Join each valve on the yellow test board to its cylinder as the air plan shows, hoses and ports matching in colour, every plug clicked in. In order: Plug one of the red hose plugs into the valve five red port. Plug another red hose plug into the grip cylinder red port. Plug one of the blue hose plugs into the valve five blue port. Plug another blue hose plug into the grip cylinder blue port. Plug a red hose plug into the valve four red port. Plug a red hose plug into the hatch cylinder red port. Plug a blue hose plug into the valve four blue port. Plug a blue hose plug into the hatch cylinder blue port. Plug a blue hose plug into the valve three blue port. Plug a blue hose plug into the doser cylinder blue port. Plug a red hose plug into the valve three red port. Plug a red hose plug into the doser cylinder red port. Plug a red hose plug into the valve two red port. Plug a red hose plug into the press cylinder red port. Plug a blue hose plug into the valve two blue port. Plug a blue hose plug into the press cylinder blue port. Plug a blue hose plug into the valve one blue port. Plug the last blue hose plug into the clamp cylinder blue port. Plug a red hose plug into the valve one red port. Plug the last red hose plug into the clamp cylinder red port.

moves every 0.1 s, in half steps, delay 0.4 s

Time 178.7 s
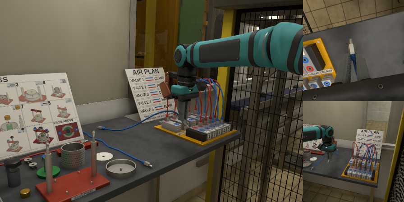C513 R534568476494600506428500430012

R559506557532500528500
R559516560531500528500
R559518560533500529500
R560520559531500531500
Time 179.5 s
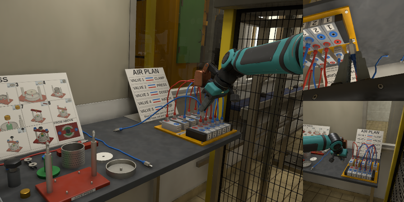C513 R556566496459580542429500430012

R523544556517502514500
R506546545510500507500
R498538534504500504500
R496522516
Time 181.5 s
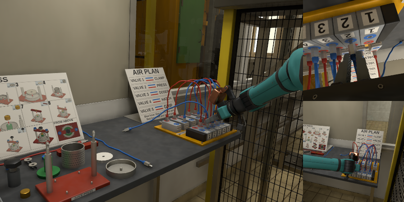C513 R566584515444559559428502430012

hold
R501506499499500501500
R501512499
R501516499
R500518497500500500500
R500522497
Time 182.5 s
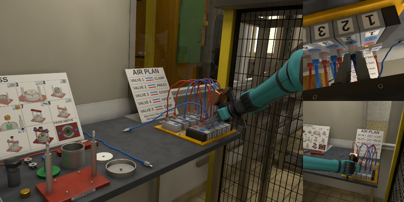C513 R566586515443557559428501430012

R500494500
R500492500
hold
hold
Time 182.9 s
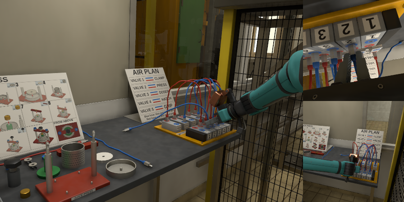C513 R566586515443557559428501430012

R500496497500500500500
hold
hold
hold
R500496497501500501510
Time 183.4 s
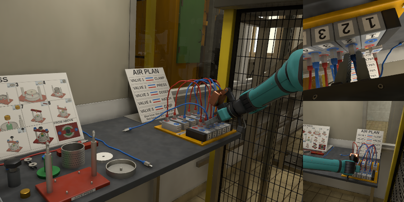C513 R566586515444559558429500430012

R500496497501500501507
hold
hold
R501496496
R510482487501500499500
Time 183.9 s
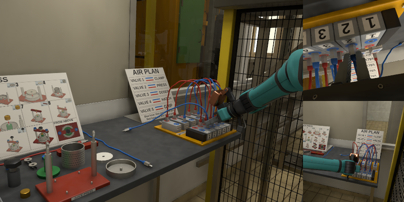C513 R566586515444559558429500430019

R518462473
R505442455501494496500
R481436442500484494500
R446436438497476492500
R421442439495470489500
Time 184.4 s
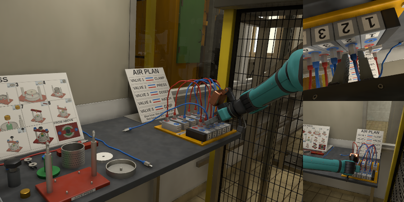C513 R567584514444559558429501430019

R403448446495466485500
R396456455495464487500
R391470481495464486500
R391484513494464487507
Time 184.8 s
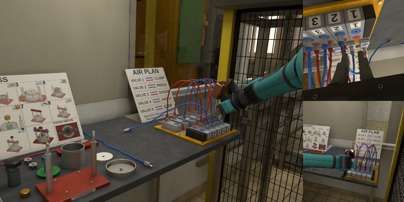C513 R562573504441562552436503423019

R393500542495466487500
R396508555495468489500
R397510560496468489500
R398510560497468491500
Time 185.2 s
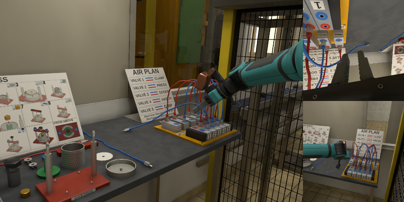C513 R542566498437569536455506411019

R398514558497468490500
R399518552495468489500
R398528544496468489500
R398538536497470488500
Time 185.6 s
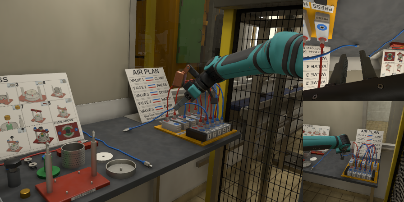C513 R523568508438576521475506403026

R398546529497470490500
R400548523496470490500
R409550519496472490500
R422548515497476492500
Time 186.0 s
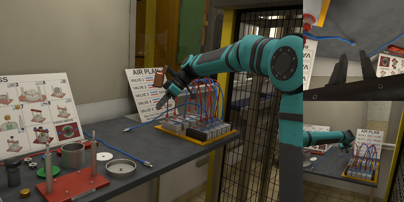C513 R504573518441581506496504400026

R446544509497484494500
R467540504498490498500
R485526501
hold
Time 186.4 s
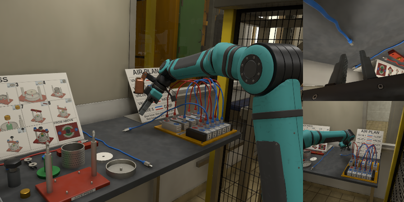C513 R486582523448585493515502401026

hold
hold
R500498498
hold
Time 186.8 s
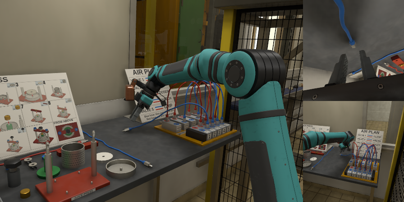C513 R480589524450586489521500402026

R498516498501510494500
R497538495503520488500
R495550495503524484500
R495546495502522486500
R498528498501516490500
